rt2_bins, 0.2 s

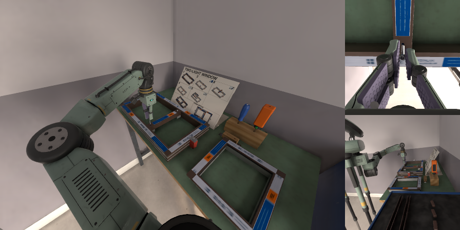R 669 315 115, 0 0 -100, -50 -87 -1, 8. Base. Camera 238 29 507, 75 27 -61, 33 -94 0

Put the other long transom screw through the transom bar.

0 128 128 124 131 128 127 255 128 128 128
